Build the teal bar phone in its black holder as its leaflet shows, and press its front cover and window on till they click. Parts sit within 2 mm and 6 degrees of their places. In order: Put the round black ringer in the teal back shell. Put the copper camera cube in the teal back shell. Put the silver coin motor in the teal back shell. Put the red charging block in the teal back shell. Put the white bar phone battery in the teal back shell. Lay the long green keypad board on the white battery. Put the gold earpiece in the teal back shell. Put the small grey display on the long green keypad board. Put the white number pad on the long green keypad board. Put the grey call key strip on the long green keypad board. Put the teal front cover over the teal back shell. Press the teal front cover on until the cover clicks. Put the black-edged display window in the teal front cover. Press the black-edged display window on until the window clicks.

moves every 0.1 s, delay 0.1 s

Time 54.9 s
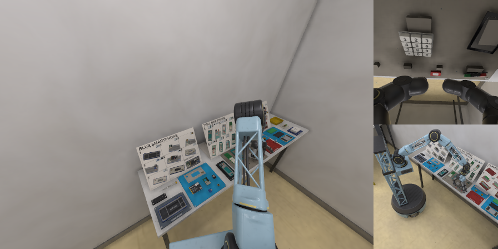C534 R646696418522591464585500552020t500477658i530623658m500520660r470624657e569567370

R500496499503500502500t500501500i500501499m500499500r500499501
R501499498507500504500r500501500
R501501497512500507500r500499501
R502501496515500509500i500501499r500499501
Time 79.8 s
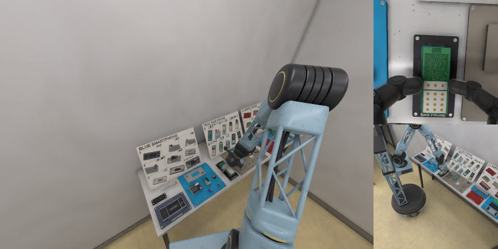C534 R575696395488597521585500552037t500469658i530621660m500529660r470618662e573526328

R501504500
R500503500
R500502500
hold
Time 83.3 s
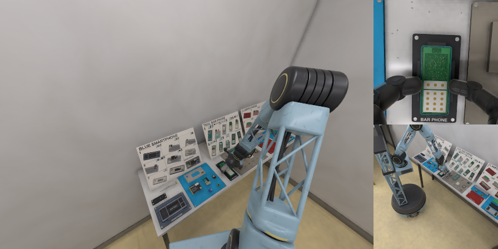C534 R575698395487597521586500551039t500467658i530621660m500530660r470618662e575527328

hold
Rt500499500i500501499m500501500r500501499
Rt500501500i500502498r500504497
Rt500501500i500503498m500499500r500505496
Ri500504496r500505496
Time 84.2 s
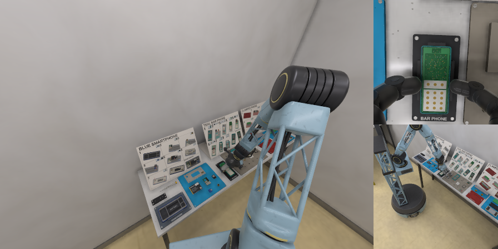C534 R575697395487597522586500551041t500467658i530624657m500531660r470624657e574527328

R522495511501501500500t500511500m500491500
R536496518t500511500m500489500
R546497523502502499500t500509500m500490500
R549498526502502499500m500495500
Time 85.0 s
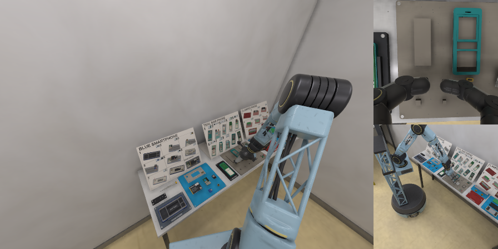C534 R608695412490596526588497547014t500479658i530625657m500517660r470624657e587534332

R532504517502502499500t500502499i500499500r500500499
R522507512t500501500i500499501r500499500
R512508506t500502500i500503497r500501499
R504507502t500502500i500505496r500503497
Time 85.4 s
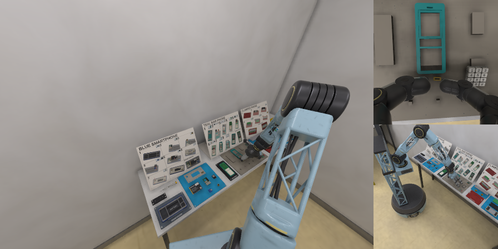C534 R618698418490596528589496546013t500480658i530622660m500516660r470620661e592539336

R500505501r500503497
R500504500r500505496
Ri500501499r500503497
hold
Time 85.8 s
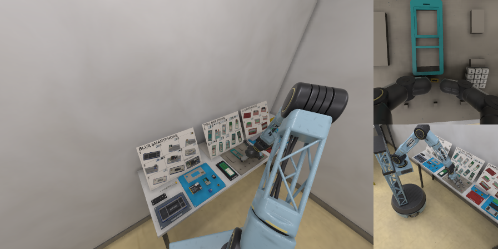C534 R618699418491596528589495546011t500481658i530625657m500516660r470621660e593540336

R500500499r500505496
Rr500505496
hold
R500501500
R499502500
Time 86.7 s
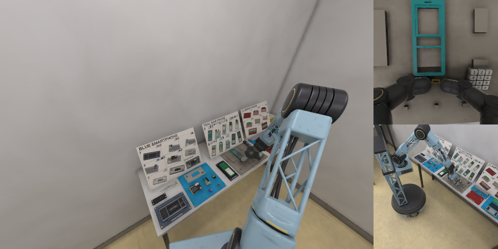C534 R618701418491596528588495547011t500481658i530625657m500516660r470625657e594541337

hold
Rt500504500m500497500
Rt500505500m500495500
Rt500505500
Rt500501500m500499500
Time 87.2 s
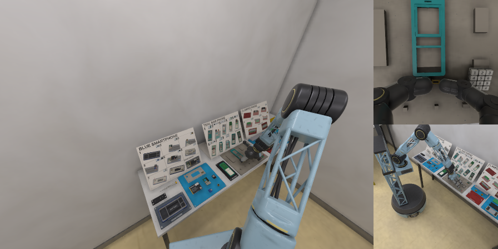C534 R618701418491595528588495547006t500484658i530625657m500514661r470625657e594541337

Rt500500499i500498501r500498501
R500501500i500497502r500498502
Ri500497503r500497503
hold
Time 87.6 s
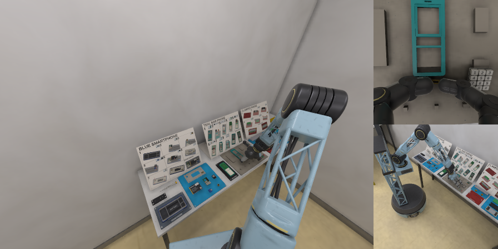C534 R618701418491596528588495547006t500484658i530622659m500514661r470624658e594541337

Ri500498502r500499501
Ri500499500
hold
R500499500i500499500
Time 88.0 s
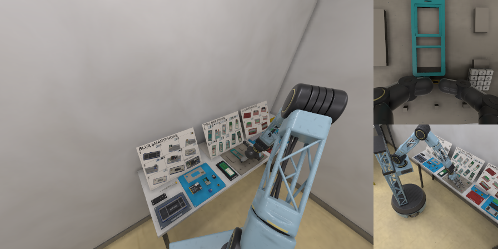C534 R618701418491596528588495547007t500484658i530620661m500514661r470622659e594541337

R500498499i500500501
R500496499
R500494500
R501494499500498500500
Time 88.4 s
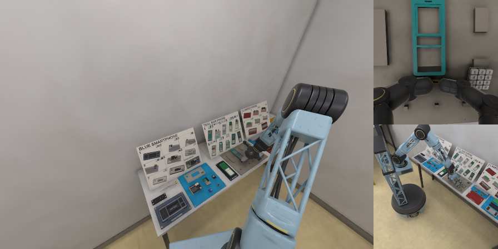C534 R618700417491595528588495547007t500484658i530621660m500514661r470622659e594540336

R503497496500494500500i500501499
R504501495500494500500
R502504497i500501499
R499505499500499500500i500499501
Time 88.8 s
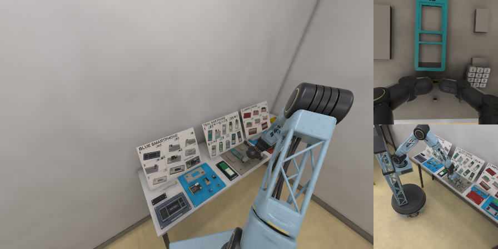C534 R619699416489596528585495552007t500484658i530621660m500514661r470622659e596540335

R499505500
Ri500499501
Ri500501499
hold
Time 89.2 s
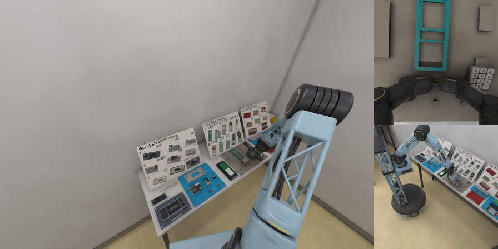C534 R619701416489596527585495552007t500484658i530621661m500514661r470622659e596541335

hold
hold
Ri500499501m500499500
Rt500499500m500501500
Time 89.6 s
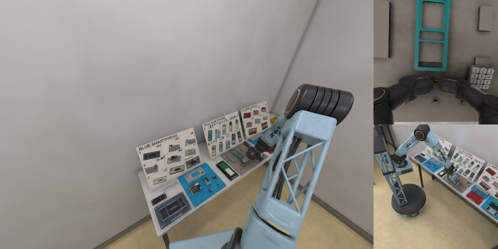C534 R619701416489596527585495552007t500484658i530622660m500514661r470622659e596541335

hold
Rt500498500m500502500
Rt500497500i500502498m500504500r500501499
Ri500503497r500502498
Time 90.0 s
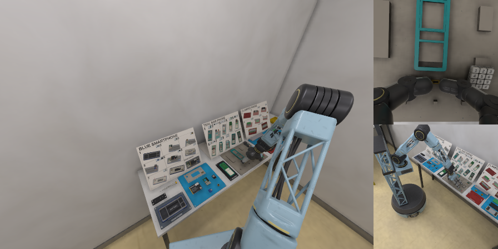C534 R619701416489596527585495552010t500482658i530621660m500516661r470622659e596541335

Rt500498500
Rm500500499r500503497
Ri500502499
R500499500r500504496
R500497500
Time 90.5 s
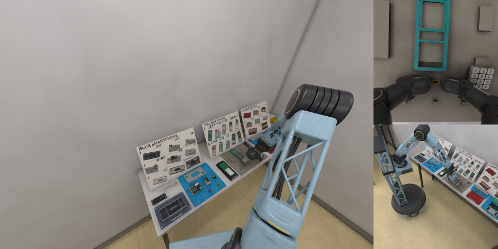C534 R619701416489596527585495552013t500481658i530625657m500517660r470622660e596541335

R500495500
R500494499i500501499
R500492500499500500500i500501499m500499500r500503498
R500491500497500499500i500500499r500502498
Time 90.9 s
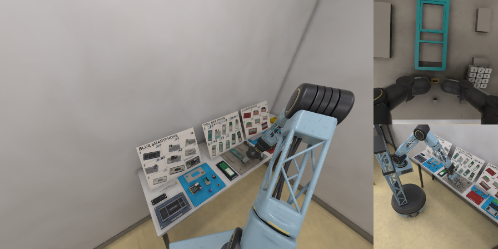C534 R619699416489596527585495552013t500481658i530623658m500517660r470622660e595540335

R499491502493500497500i500501499r500502498e477497511
R498495502488500495500t500501500i500501499r500499500e470502520
R499498502485501494500i500503497r500501499e467506526
R499500502485501494500i500505496
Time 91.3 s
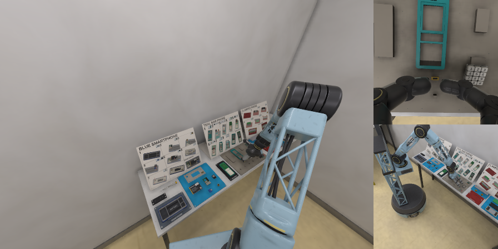C534 R619696416493598516585497553012t500481658i530621660m500517660r470623659e585540341

R499500501487500495500
R500502501491500496500i500504496
R500505500495500497500i500501499
R500506500
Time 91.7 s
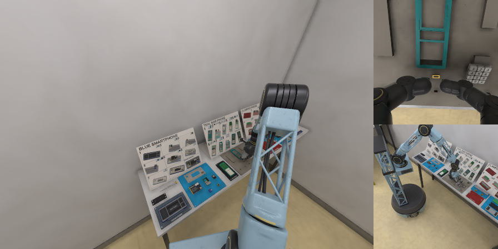C534 R619697416499600501585500552012t500481658i530625657m500517660r470624657e577543348

R499506500499500499500
R500504500
R500503500
hold
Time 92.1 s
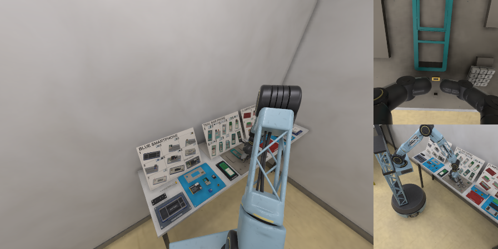C534 R619699416500600500585500552012t500481658i530625657m500517660r470624657e577544349

hold
hold
R500502500500499500500
R500505501
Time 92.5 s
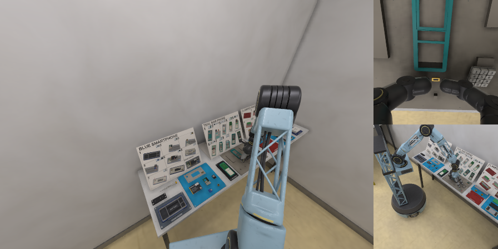C534 R619699416500600500585500552012t500481658i530625657m500517660r470624657e577544350

R500506501500499500500
R500504500
hold
hold
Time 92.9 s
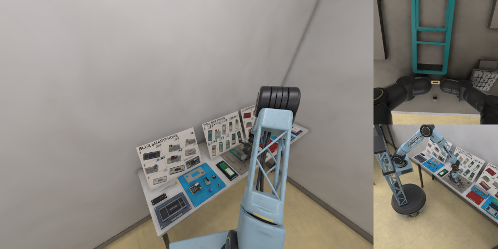C534 R619701416500600500585500553012t500481658i530625657m500517660r470624657e578545351

Rt500501500m500499500
Rt500505500m500495500
hold
Rm500495500
Rt500500499m500499499
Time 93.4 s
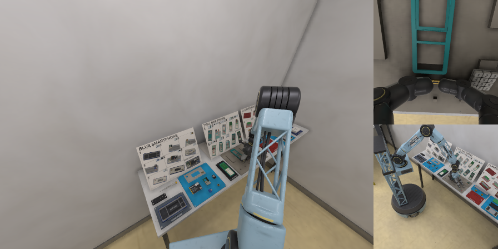C534 R619701416500600500585500553006t500484658i530625657m500514661r470624657e578545350

Rt500499499i500498502r500498502
Ri500497503r500497503
Rr500497503
Rt500501500i500499501m500499500
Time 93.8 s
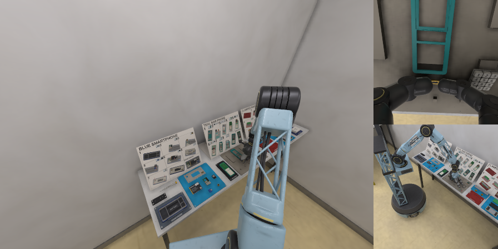C534 R619701416500600500585500553007t500483658i530623659m500513660r470622659e578545350

Rr500499500
hold
Rr500501499
R500499500
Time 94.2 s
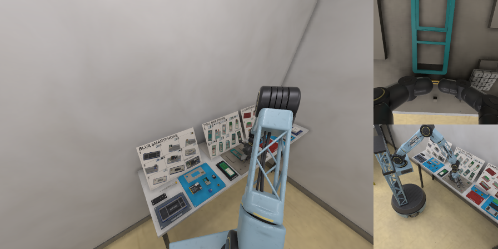C534 R619701416500600500585500553007t500484658i530622659m500514660r470618663e577545350

R500498500
R500495500
R499492500
R494488499
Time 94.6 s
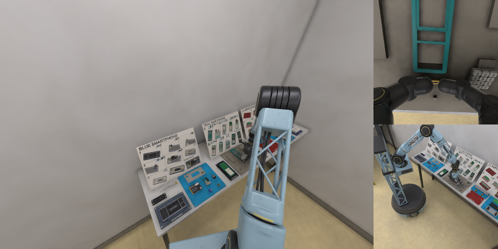C534 R619699416500600500585500553007t500484658i530622659m500514660r470619662e577544350

R486486497
R473489494
R461494492
R454497491
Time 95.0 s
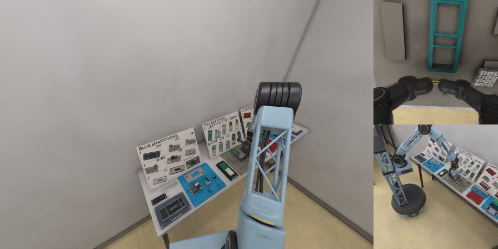C534 R609695414500600500585500553007t500484658i530622659m500514660r470620662e571539346

R453498491500499500500
R454499490
R454500491
R454500491499500501500
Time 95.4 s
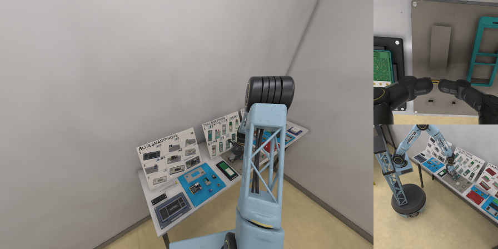C534 R590695410501600501584499554007t500484658i530622659m500514660r470620662e560535343

R455501491
R459502492
R464502493
R474501495
